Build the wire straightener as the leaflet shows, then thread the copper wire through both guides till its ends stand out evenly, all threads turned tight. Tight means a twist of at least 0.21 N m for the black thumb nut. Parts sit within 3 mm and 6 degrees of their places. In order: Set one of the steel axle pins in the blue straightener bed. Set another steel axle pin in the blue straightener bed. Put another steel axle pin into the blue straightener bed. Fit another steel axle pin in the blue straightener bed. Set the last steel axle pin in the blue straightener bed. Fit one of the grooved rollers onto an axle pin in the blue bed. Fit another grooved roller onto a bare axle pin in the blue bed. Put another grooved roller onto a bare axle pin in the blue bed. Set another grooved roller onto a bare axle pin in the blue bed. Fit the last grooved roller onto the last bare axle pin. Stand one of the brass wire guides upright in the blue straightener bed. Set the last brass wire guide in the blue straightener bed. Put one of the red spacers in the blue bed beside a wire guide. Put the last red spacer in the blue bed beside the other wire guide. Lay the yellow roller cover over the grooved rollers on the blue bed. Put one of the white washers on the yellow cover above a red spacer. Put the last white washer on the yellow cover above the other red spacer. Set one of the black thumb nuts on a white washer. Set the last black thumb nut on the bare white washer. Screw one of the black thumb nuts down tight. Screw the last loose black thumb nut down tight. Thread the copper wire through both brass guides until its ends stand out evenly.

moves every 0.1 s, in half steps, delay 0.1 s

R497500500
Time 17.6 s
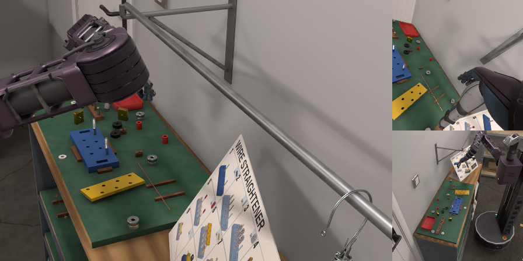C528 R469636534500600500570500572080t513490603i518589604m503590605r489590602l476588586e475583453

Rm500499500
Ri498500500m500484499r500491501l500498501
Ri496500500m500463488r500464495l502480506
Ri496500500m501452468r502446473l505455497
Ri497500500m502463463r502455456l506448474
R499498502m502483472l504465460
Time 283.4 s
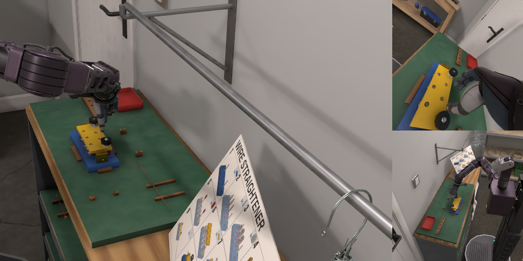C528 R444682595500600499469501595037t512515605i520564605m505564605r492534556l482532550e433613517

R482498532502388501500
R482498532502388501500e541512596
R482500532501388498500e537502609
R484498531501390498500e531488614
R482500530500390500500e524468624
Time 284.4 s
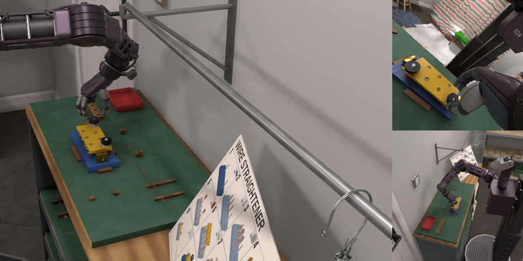C528 R437682610500600500418500443037t512515605i520564605m505564605r492534556l482532550e441601574

R492516512500456500500
R496526505500478500500
R496530502t500503500i500498500m501499500
R496522502t500505500i500496500m501496500
R496510502501502498500t500505500i500496500
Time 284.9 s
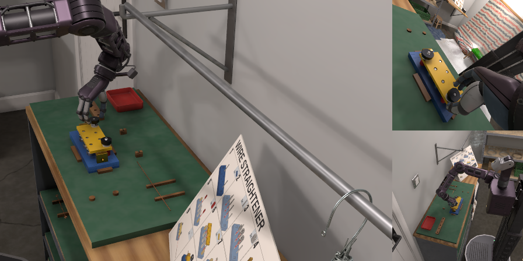C528 R436688611499600500432500427033t512517605i520562605m505563605r492534556l482532550e440603581

Rt500505500i500496501m500496501
R497498500500504500500t500505500i500496501m500496501
R497498500500504500500i500496500m500495500
R499500502500506500500t500504499i500498499m500498499
R499500502500534500500t501511497i499495498m500496498r500500498l500501498e505502485
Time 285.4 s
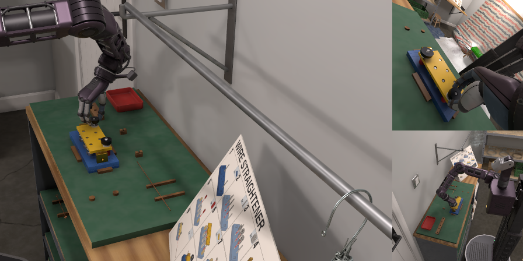C528 R436688611500600501430500429024t512521605i520558606m506558606r492534556l482532550e440603580

R499500502498578499500t502516495i499492498m499494497l501500498
R497500500498610499500t503517494i499491497m499492497r500500497e521524415
R497500500500620500500i499490497l501500498e521542381
R496498499502620501500t502518494i498489497m500492497r500500498e515546367
R497498500501620498500m500493498r500500498l500500498
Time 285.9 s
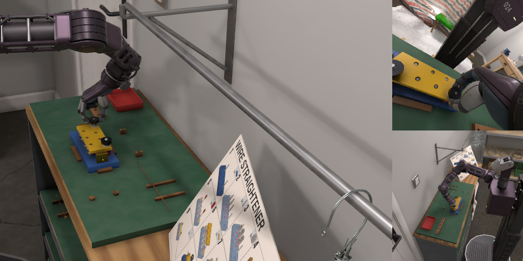C528 R436688611500600500401500517021t512523604i520558605m505557604r492533552l483533547e444610559

R496498502500620500500r500500498l500500498e495514387
R496498502500618500500e489504400
R497498503500612500500t503519494r500500498l500500498e486498416
R497500503500602500500t503518495i499491498r500500498
R497500503501590498500
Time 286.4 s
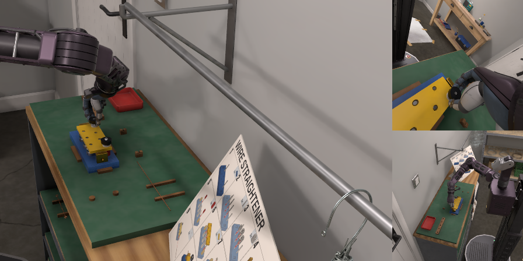C528 R436688611501600499450501586021t512523604i520557605m505556605r492533550l482533544e441609537

R498498506501566498500t503517495i499492498m500495498r500501498l500501499
R499498504500546500500t503516495e501440530
R497500503500534503500t503515496i499494499m500497499
R495500503500530503500t503514496r499501499l500501499e498500493
R496498505500530500500e496538465
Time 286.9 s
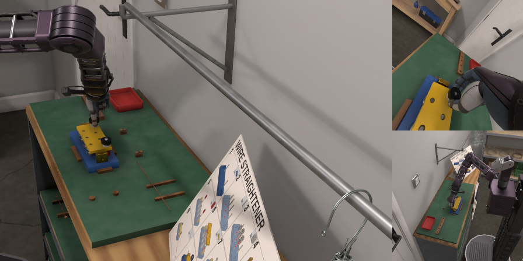C528 R436688611500600500492500600022t511521604i520556605m505556605r492535548l482534543e441599540

R499500504500532500500t504514497i499495499
R499500504500534500500t505513497i499496499m500498500r500501499l500501500
R497500503498546499500
R497500503497576497500t505512497i500497499m500499500r500501500
R500500503498604499500r500501500e492580493
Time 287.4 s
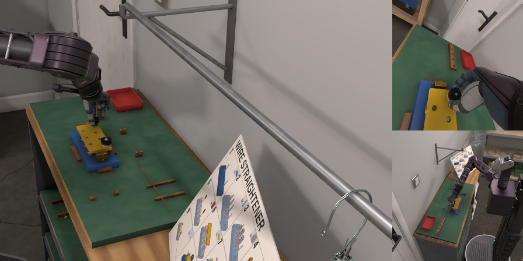C528 R436688611500600499536501593022t511521604i520556605m505556605r492536547l482535543e439614530

R500500503501620498500e505560534
R500498506501606498500t505513497i499496499m501497499
R500498506500564497500t505515496i499494498
R502500504500524497500m500496498
Ri499495499
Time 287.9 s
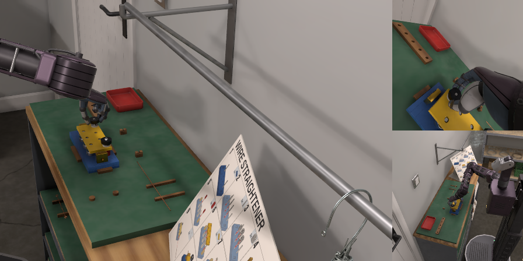C528 R436688611500600500582500558022t511521604i520556605m505556605r492536547l482535543e440624537

hold
Rt505515496m500497499
R499498504497498500500t502506499i500498500m500499500
R499498504497494500500t500499500i500501500m500501500
R502500504497460500500t500497500i500503500m500503500e496480478
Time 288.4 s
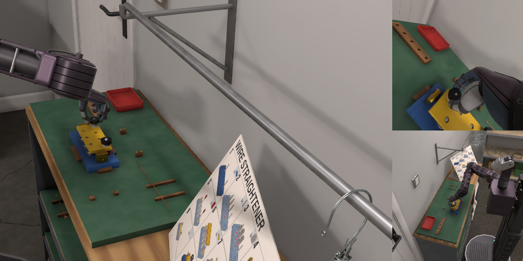C528 R436688611500600500581500559024t511520604i519557605m505557605r492536547l482535543e440623537

R500502503498416499500t500496500i500504500m500504500
R498502499500388500500i500503500e491442455
R497502497499382502500
R502498501502410501500t501499500r500499502l500499502
R505496504503444500500t501500500i500501500m500501500r500499503
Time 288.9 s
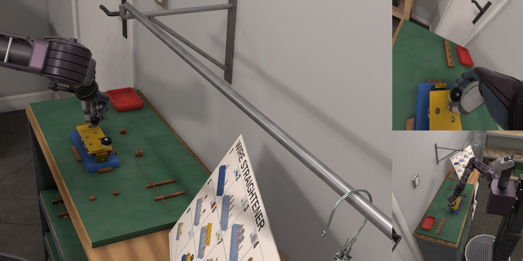C528 R435688611500600499512501599031t511517604i519560605m505561605r492536547l482535543e440609532

R502498501500468500500r500498506l501498505
R499500502500474500500t501500500l500499502
R499500502498476499500r500500503l501498503e506450545
R500500500498478499500r500500502l500499502e502466534
R500500500498478499500r500500502l501499502e501496508
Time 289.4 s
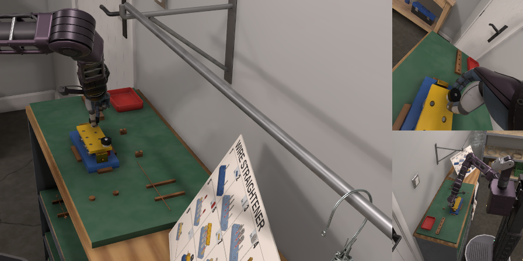C528 R436688611500600500488500599032t512517604i519561605m505561605r492534553l482533548e441598541

R499500502500476500500
R496498502500474500500l500500501
R497498500500466500500r500500501
R497500500500442500500
R497500500500418500500l500500501
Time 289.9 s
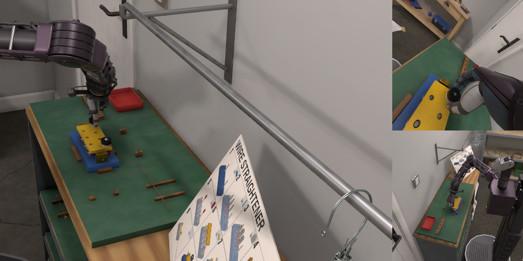C528 R436688611500600499453501588032t512517604i519561605m505561605r492534555l482532549e441609536

R497498500500398500500
R499498502500386500500
R496500502500380500500e513518586
R497500500500378500500e511500603
R497500500498378499500e505470613
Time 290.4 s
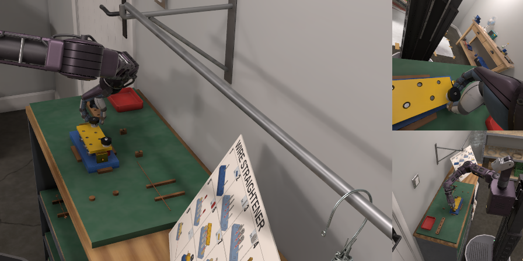C528 R436688611500600501402500520032t512517604i519561605m505561605r492534555l482532550e444617552

R499498502498380499500e498452621
R500498500498378499500
R500500497498380499500t500503500i501498500m501498500
R500498497498414499500t500505500i501495500m501495500e477446581
R500498497500458497500t500505500
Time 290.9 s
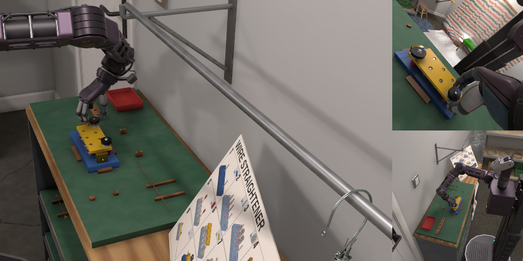C528 R436688611499600501428500431028t512519604i520560605m505560605r492534555l482532550e440605579

R501498498500492497500t500501500i500499500m499500500
R501500498498504499500t501504499i499497499m500499499r500500499l500501499
R500500500498536499500t501512497i499494498m500496498r500500497l501501498
R499500502500578500500t502518494i499490497m500492497
R499500502501610498500i499491498l501500498
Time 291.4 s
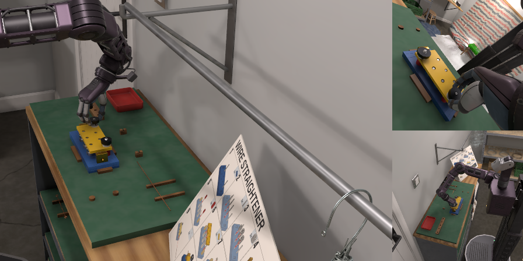C528 R436688611500600500416500446022t512523604i520558605m505558604r492534553l482533548e441605576

R497500500500620500500t503517495i498490497m499491497r500500498l500500498e519528399
R496498502500620500500i498489497r500500498e514540377
R496498502500620500500m500492498r500500498l500500498
R497498500501620498500r500500498
R496500502500620500500e490500399
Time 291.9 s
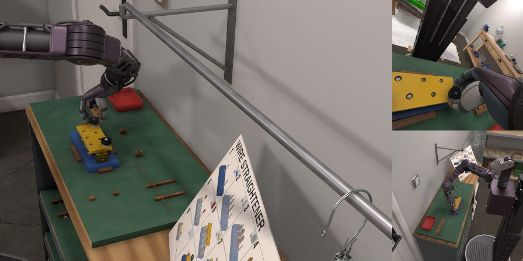C528 R436688611501600500416501554021t513523604i520557605m505556604r492534550l482533546e444610549

R497500503500614500500i498490498r500500498l500501498e485500413
R497500503500602500500
R497500503501590498500
R499500504503566500500t502517495i499492498m500495498r500501499l500501499
R500500503502546501500t502516496l500501499e501442530
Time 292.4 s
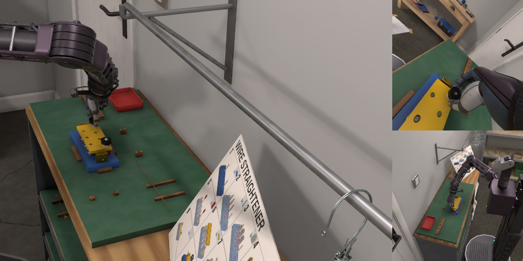C528 R436688611501600500473501596021t512522604i520556605m505556604r492534549l482534544e441602539

R497500503499532502500t502515496i499493498m500496499r500501499
R496500505499530502500t502514496i499494498m500497499e498498496
R496500505500530500500t503513496r499501499e496538462
R497500503501532498500i499496499
R500500503501532498500t506516496
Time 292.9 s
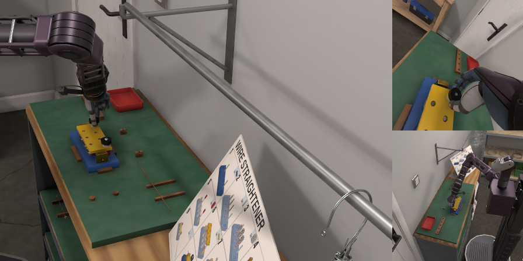C528 R436688611500600500502500600022t510521604i520556605m505556604r491536547l482535543e441604536

R499500504498538499500t506518495i499494499m500495499
R497500503497568500500t506520494m500494498
R499500504498600499500i498493498e492580488
R500500503501620498500t506518495e502568523
R500498503501612498500
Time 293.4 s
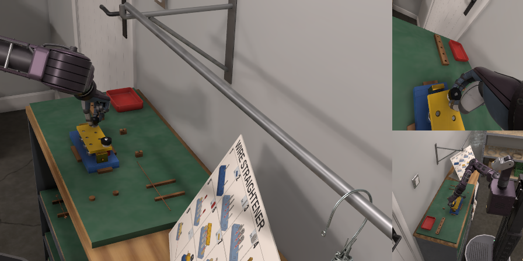C528 R436688611499600499559501580021t511522604i520556605m505556605r491536547l482535543e439620531

R502498504501574498500t506516495i499494498m500495498
Rt506515496m500496499e504510522
Ri500495499
Rt506516496
R499500504t505516496
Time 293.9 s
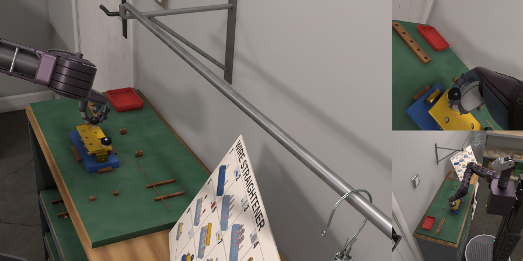C528 R436688611500600501582500558022t512521604i520556605m505556605r491536547l482535543e440623537

Rt502508498i499497499m500498499
R499500504498496499500t500499500i499500500m500501500
R499500504497468500500t500497500i500502500m500502500
R500500503497424500500t501496500i500504500m500504500
R500502500497392500500t501497500i500504500e491448455
R497502497500380500500i500502500e503418487
R500498500502402501500i500501500m500502500r500500501l500499502
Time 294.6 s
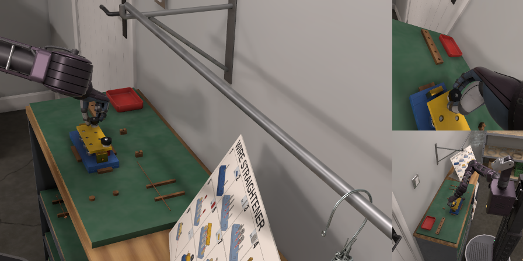C528 R435689611500600499531501595031t512517604i520560605m505560605r491536547l482535543e439614531

R503496503503438500500i500501500r501497503l500498503
R502498504500466500500r500499505l501498505
R499500502500474500500t501500500i500501500r500499503l500500503e505460534
R500498500500476500500r500500502l500500503
R501500498498476499500r500500502e502468531
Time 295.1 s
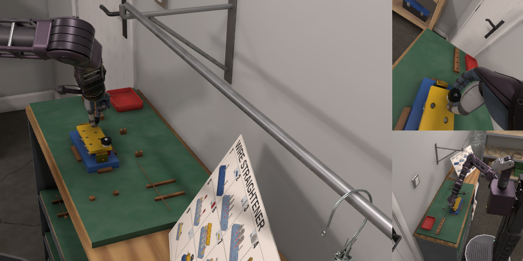C528 R436688612500600500495500600032t512516604i520561605m505561605r491534552l482533547e441600539

R500498500498476499500e501490514
R499500502500476500500r500500502l501500501
R496500502500476500500r500500502
R497500500500472500500
R497500500500450500500l500500501
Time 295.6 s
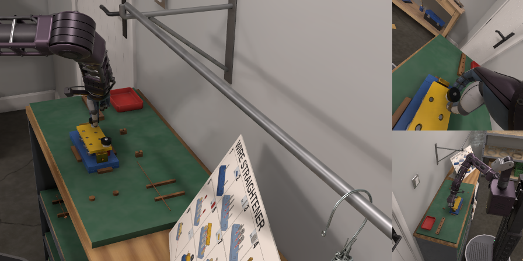C528 R436688611501600500475500597032t513516604i520561605m505561605r492534554l482533549e441604537

R497500500500424500500r500500501
R497498500500402500500
R497498500500390500500
R496500502500382500500e513522580
R496500502500380500500e511504594
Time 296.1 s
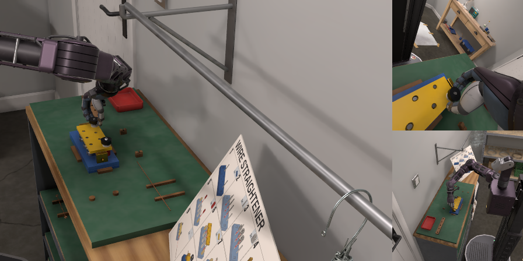C528 R436688611500600500411500545032t513516604i520561605m505561605r492534555l482533550e443617545

R497498503500380500500e508482610
R497500500498380499500e501458620
R500498500500378497500
R501498498498378496500
R500498497497400497500t500505500i500495500m500496500e476438598
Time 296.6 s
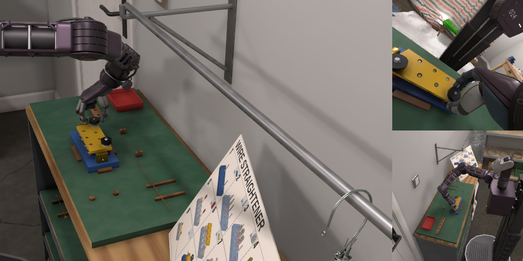C528 R436688612499600502411500455032t513516604i520561605m505561605r492534555l482533550e442610572

R500498497497446497500
Rm500496500
R501500498t500501500i500499500m500499500
R501500498500524500500t500504499i500497499m500499499
R500500500500566500500t501511497i499494498m500495498r500500498l500500498e509500465
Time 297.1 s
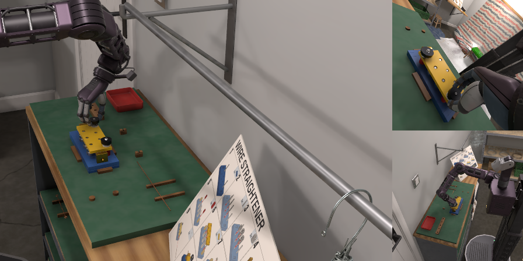C528 R436688611500600500430500428025t513520604i520559606m505558605r492534555l482533550e440605579

R499500502501602498500t502518495i499490497m500492497l501500498e518514431
R499500502501618498500r500500497e520526401
R497500500500622500500i499490498m500492498l501500498e517542380
R497500500500620500500i498489498r500500498
R497498500500622500500t503516495r500500498l500500498
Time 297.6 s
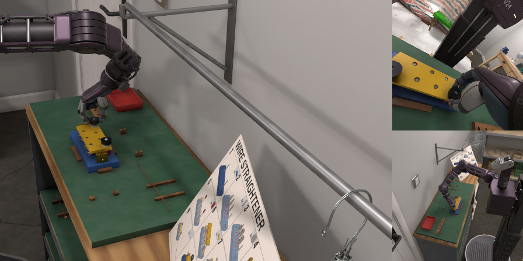C528 R436689611501600500402501520021t512523604i520557605m505556604r492534552l482533547e444610556

R497500500500620500500r500500498l500500498e491510391
R497500500500616500500
R499500502501606498500t503515496i499491498m500494498r500500498l500500498e485488429
R497500503501596498500t503514496i499492497m500495498r500500498
R497500503502574501500t503513497i499493498m500496499l500501498e498436509
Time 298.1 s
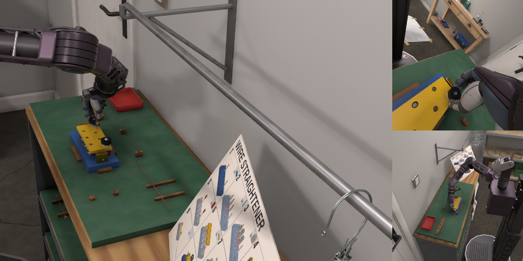C528 R436689611501600499452501588021t512522604i520557605m505555604r492533550l482533545e441607537

R499500502502550501500t502512497i499494498m500497499r500501498e501436530
R497500503500534500500t503513497e500458524
R496500502500530500500l500501499e498492499
R495500503499530502500e498524472
R496500505500530500500t504515496m500496499r500501499
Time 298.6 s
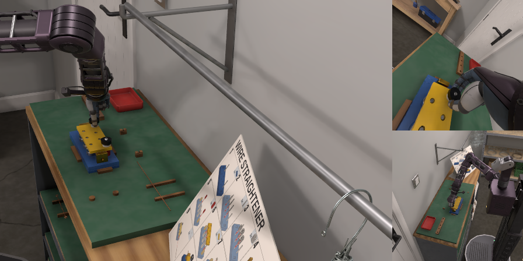C528 R436689611500600500490500599022t511521604i520556605m505555605r492534548l482535543e441600539

R497500503500530500500
R499500502498534499500
R497502503498558499500t506516496r499501500
R497500503498592499500e489582480
R499500502501616498500t507515496
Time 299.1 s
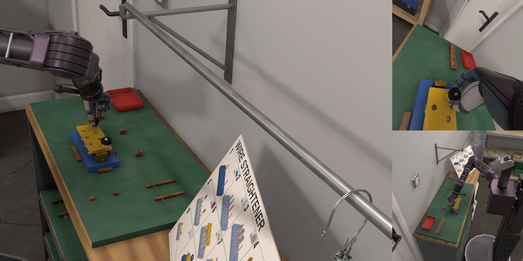C528 R436689611500600499527501596021t510521604i520556605m505555605r492535547l482535543e439616530

R499500504501620498500e509556548
R499498504501586498500
R499498504500540497500
hold
hold
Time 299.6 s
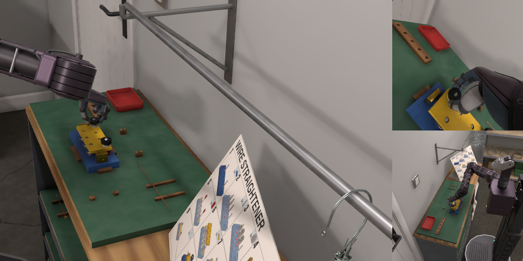C528 R436689611500600500582500558022t512521604i520556605m505556605r491536547l482535543e440624536

R499500504498498499500t506513497i499495499
R499500504498488499500t502505499i499498499m500498499
R499500504497450500500t500499500i500501500m500501500e495476472
R499500504497410500500t500497500i500503500m500503500
R497500503499386502500t500496500i501504500m500504500e495436469
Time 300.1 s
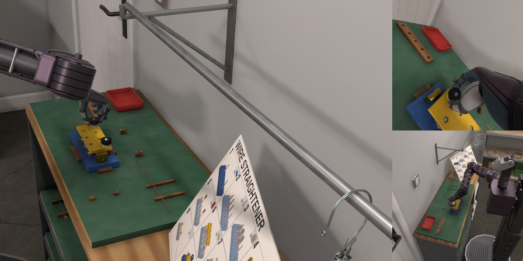C528 R436689611500600499560501580026t512519604i520558605m505557605r491536547l482535543e439620532

R497500500502386501500m500503500
R502496501503416500500m500503500r500500501l500500501
R503496503503450500500i500501500r500500503l501498502
R500498503500470500500t501500500r500499503l501498503
R499500502500476500500m500501500r500499506l501498505
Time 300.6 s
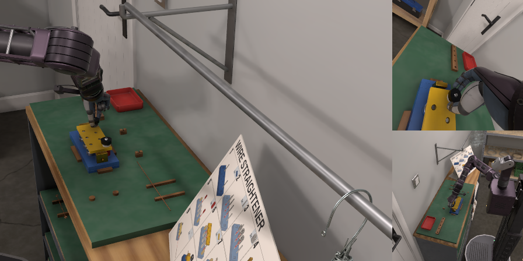C528 R436688612500600500500500600032t512517604i520561605m505561605r491535549l482534545e441604536

R498500499498478499500e504452544
R501500498498476499500i500501500r500499504e502468531
R502500501498476499500r500499502
R497500503500476500500r500500501l500500501
R496500502499476502500r500500501l500500501
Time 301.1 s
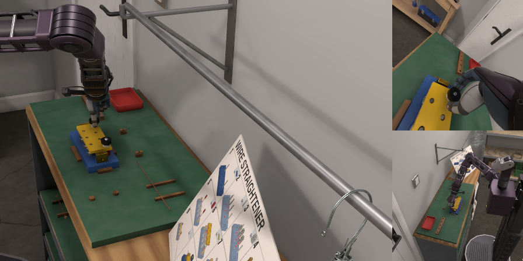C528 R436689611501600500482501598032t512517604i520562605m505562605r491534555l482533549e441600540

R497500500500468500500l500500501
R497500500500442500500
R497498500500418500500
R497498500502398501500
R497498500500386500500
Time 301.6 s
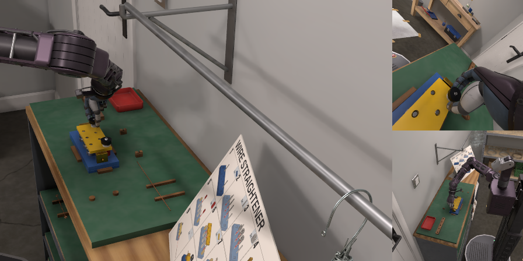C528 R436689611500600500439501579032t512517604i520562605m505562605r491534555l482533550e442615539

R496500502500380500500e513518588
R496500502500378500500e512498606
R497500500500378500500e505472610
R498498499498380499500e498452621
R500498500498380496500
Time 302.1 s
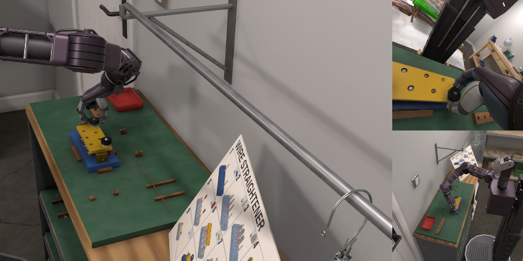C528 R436689612499600501401499489032t512517604i520562605m505562605r491534555l482533550e444613564

R501500498498380496500t500502500i499499500m500498500
R501498498498412499500t500505500i499496500m500496500e477448584
R500496497498458499500m500496500
Rt500504500m500496500
R501500498501504498500t500501500i500501500m501500500
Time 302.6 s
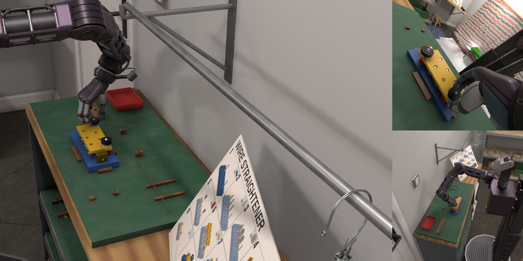C528 R436688611500600500431500427025t512521604i520559605m505558605r491534555l482533550e440604580

R500500500500536500500t501506499i500498500m500498499r500500499l500500499
R499500502498580499500t502512497i500495499m500495498r500500497l501500498e512508455
R497500500498610499500t502516495i499492498m499492497e519518421
R498500499500620500500t502516495l501501498e518526394
R497500497502622501500r500500498l501500498e514540374
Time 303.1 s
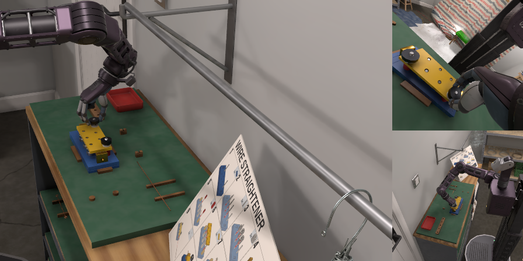C528 R436689612500600500403500474021t512523604i520558605m505557604r491534553l482533548e443608566

R496500499500622500500t503517495i499491498m500492498r500500498
R496498502500622500500r500500498l500500498
R496498502500622500500r500500498l500500498e489502397
R496500502501614498500e485502407
R496500502501604498500r500501498l500501498
